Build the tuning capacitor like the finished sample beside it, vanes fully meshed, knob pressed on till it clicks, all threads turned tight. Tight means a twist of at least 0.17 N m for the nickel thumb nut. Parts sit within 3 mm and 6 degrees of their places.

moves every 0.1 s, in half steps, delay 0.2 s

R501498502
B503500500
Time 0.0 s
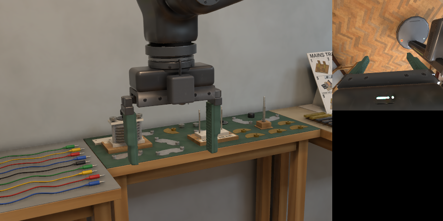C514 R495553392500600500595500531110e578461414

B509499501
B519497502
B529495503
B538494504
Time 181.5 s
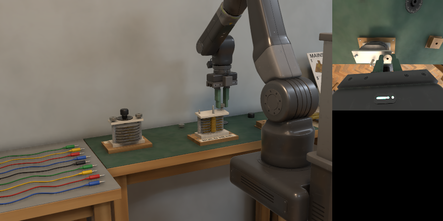C514 R545595630500600500588500548023e558468569

R502500501500390500500
R502500501500390500500
R502500501502388501500
R502500501502388501500
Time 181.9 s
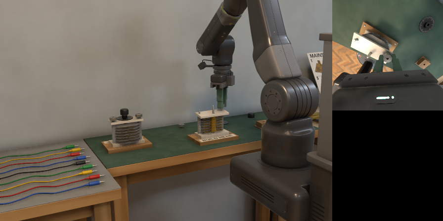C514 R546596630500600500524500597023e558468570

R500500500501388498500
R500500500501388498500
R500500500500388500500
R500500500499388502500
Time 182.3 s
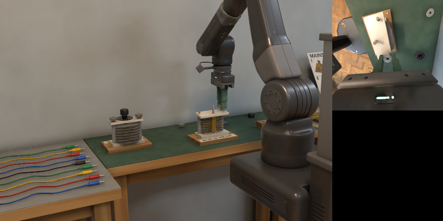C514 R546596631501600500445501583023e557468570

R499500502499388502500
R497500501502388501500
R498500499502388501500
R498500499502396501500
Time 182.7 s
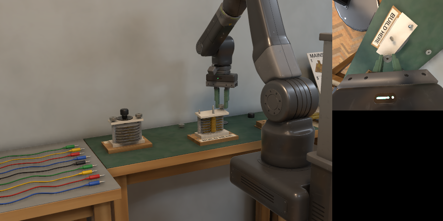C514 R545596631500600500401500516024e557468571

R498500499500432500500
R501502498500480500500
R501502498500540500500
R503502499500588500500
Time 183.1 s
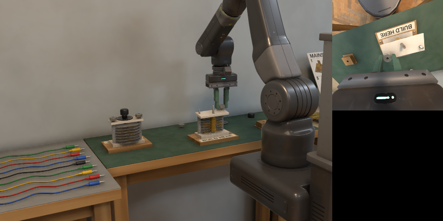C514 R545596631500600500402500482023e557468571

R503502497500610500500
R503502497500614500500
R501502496500616500500
R501502496500616500500
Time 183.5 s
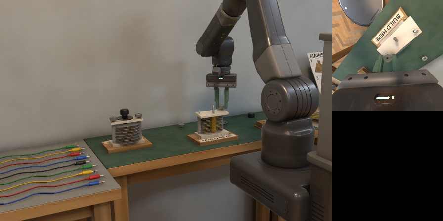C514 R546596631500600500412500547023e557468571

R499502496500616500500
R499502496500616500500
R499502497500616500500
R497502497500616500500
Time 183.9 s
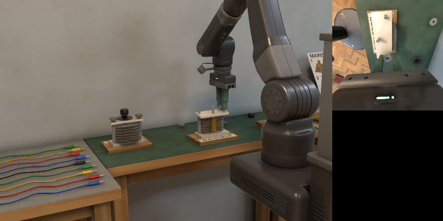C514 R546596631500600500475500597023e557468570

R497502497500616500500
R496502499500616500500
R496502499500616500500
R496502501502616501500
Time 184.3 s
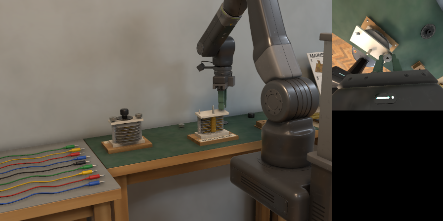C514 R546596630500600500555500583023e557468570

R496502501502616501500
R496502501500616500500
R497502503500616500500
R497502503500616500500
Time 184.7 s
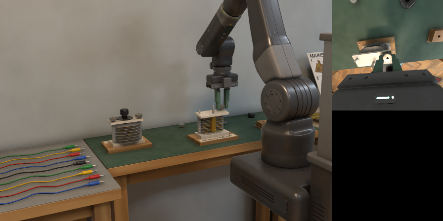C514 R545596629500600500600500505023e557468570

R497502503502616501500
R499502504502616501500
R499502504500616500500
R499502504500616500500
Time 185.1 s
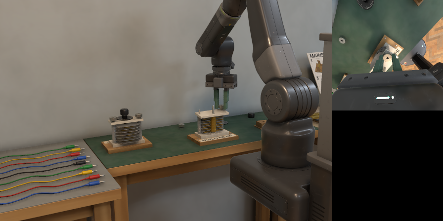C514 R545596630500600500571500429023e557468570

R501502504500616500500
R501502504500616500500
R501502503500616500500
R503502503500616500500
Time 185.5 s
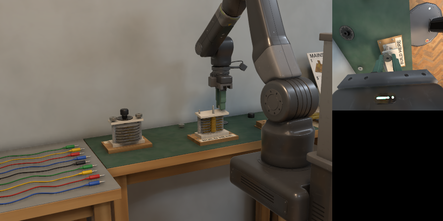C514 R544596630500600500505500400023e557468570

R504502501500616500500
R504502501500608500510
R502502501500570500508
R503502499500528500500
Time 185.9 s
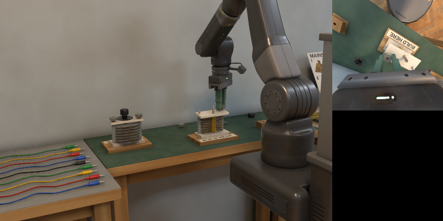C514 R545596631500600500426500432027e557468571

hold
R501498498500502500500
R501498498
hold
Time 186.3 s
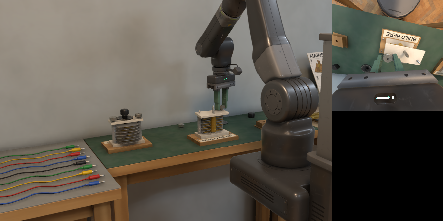C514 R545597631500600500423500437031e557469571

hold
R501498498500454500500
R501498498500408500500
R501500498500388500500
R501500498500386500500
R501500498500386500500
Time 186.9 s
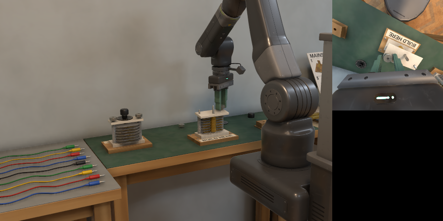C514 R545597631500600500465500406031e557469571

R501498498500388500500
R503498499500388500500
R503498499500386500500
R501500498500386500500
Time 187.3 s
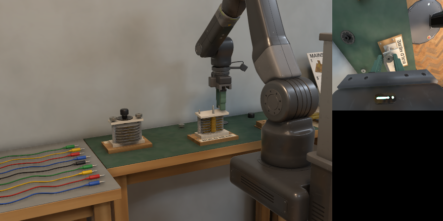C514 R545597631500600500537500407031e557469571

R501500496500386500500
R501498496500388500500
R501498498500388500500
R501498498500386500500
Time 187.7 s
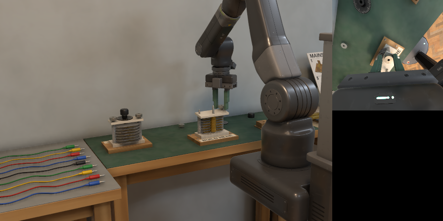C514 R545597631500600500594500465031e557468571

R501500498500386500500
R501498498500388500500
R501498498500388500500
R501498498500386500500
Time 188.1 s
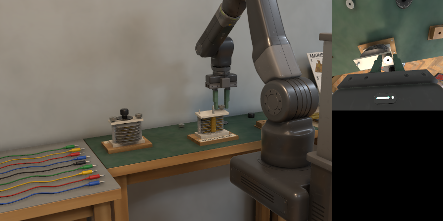C514 R545597631500600500584500555031e557468571

R503500499500386500500
R503500499500386500500
R501500498500386500500
R501498498500388500500
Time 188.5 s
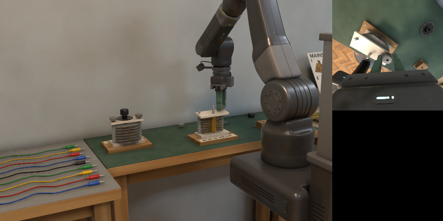C514 R545597631500600500526500597031e557468571

R501498498500388500500
R501498498500386500500
R501500496500386500500
R501500496500388500500
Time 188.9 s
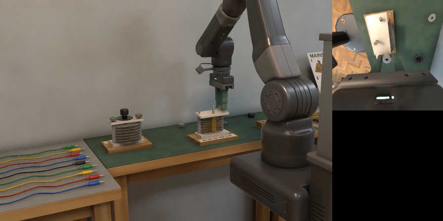C514 R545597631500600500446500584031e557468571

R501498498500388500500
R501498498500386500500
R501498498500394500500
R501498498499434502500
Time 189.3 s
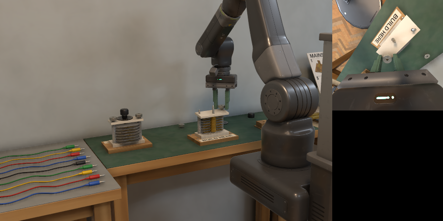C514 R545597631501600500401501516031e557468571

R501498498499474502500
hold
R501500498502500501484
hold
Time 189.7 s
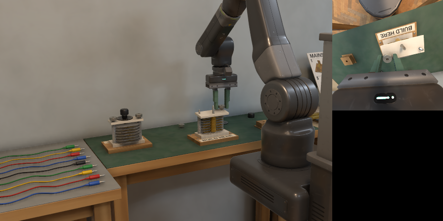C514 R545597630500600500403500475031e557468571

hold
hold
hold
hold
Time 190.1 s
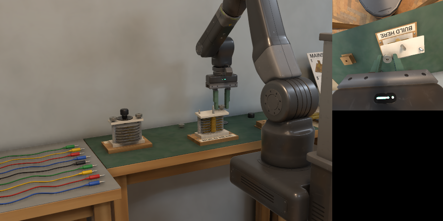C514 R545597631500600500403500476023e557468571

hold
R501498498500500500492
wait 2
R501498498500546500500
R501498498500594500500
R501498498500612500500
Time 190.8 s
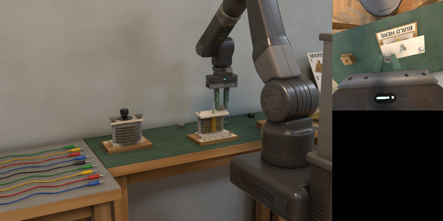C514 R545597631500600500401500488022e557468571

R501498498500612500500
R499498497500614500500
R498498499500614500500
R498498499500614500500
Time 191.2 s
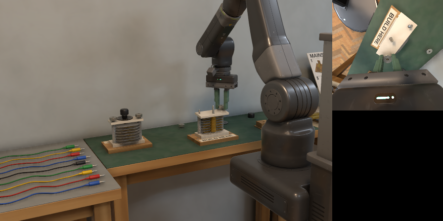C514 R545597630500600500424500565022e557468571

R498498499500614500500
R498498499500612500500
R498498499500612500500
R498498499500614500500
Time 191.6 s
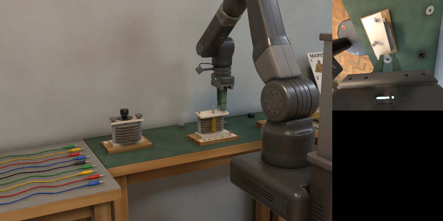C514 R545597630500600500508500600022e557468571

R498498499500614500500
R497498501500614500500
R497498501500612500500
R499498502500612500500
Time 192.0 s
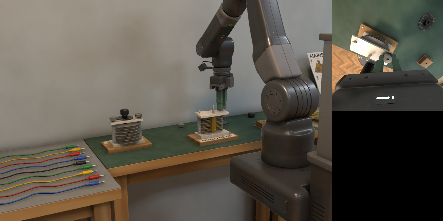C514 R545597630500600500573500569022e557468571

R499498502500614500500
R499498502500614500500
R499498502502614501500
R499498502502614501500
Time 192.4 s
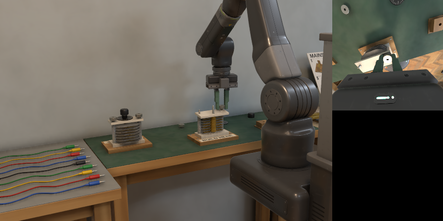C514 R545597630500600500598500483022e557468571

R499498502502614501500
R499498502500612500500
R501498503500612500500
R502498501500614500500
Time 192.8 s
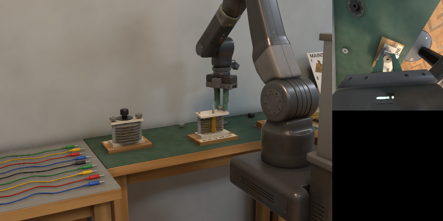C514 R545597630500600500562500421022e557468571

R502498501501614498500
R502498501501614498500
R502498501500614500500
R502498501500612500500
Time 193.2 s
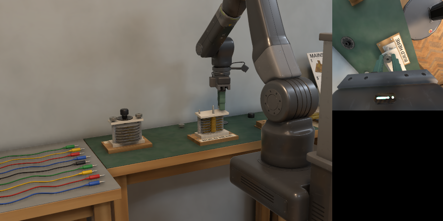C514 R545597630500600500483500401022e557468571

R500498500500604500510
R500498500500568500509
hold
hold
